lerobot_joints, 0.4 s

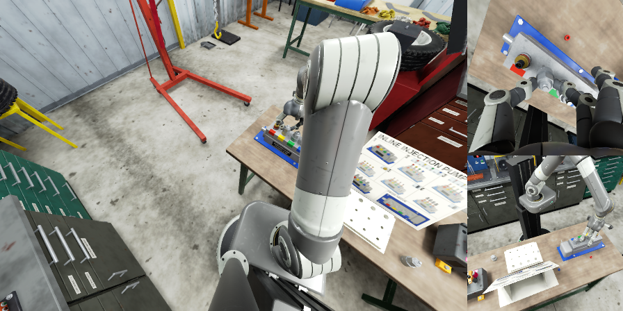R joints -31 30 -26 101 0 61 59, 596 99 181, 0 0 -100, 22 -97 0, 24, tips 0 -25 175, 30 95 176, 0 23 177, -30 94 176. Torso joints 819. Base. Camera 2 180 820, 46 17 -87, 35 -94 0
{"j1.pos": -30.7, "j2.pos": 30.3, "j3.pos": -25.8, "j4.pos": 101.4, "j5.pos": -0.4, "j6.pos": 60.9, "j7.pos": 58.7, "grip.pos": 16, "thumb_x.pos": 0.0, "thumb_y.pos": -24.7, "thumb_z.pos": 174.9, "index_x.pos": 30.3, "index_y.pos": 94.8, "index_z.pos": 175.9, "middle_x.pos": 0.0, "middle_y.pos": 23.0, "middle_z.pos": 177.4, "ring_x.pos": -30.3, "ring_y.pos": 94.2, "ring_z.pos": 175.9, "t1.pos": 818.5, "forward.pos": 0.0, "left.pos": 0.0, "turn_left.pos": 0.0}

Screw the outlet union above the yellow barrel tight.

{"j1.pos": -30.6, "j2.pos": 30.3, "j3.pos": -25.7, "j4.pos": 101.2, "j5.pos": -0.5, "j6.pos": 61.0, "j7.pos": 58.3, "grip.pos": 21, "thumb_x.pos": 0.0, "thumb_y.pos": -27.8, "thumb_z.pos": 175.1, "index_x.pos": 30.3, "index_y.pos": 94.6, "index_z.pos": 176.0, "middle_x.pos": 0.0, "middle_y.pos": 27.2, "middle_z.pos": 177.7, "ring_x.pos": -30.3, "ring_y.pos": 94.3, "ring_z.pos": 175.9, "t1.pos": 818.6, "forward.pos": 0.1, "left.pos": 0.0, "turn_left.pos": 0.0}
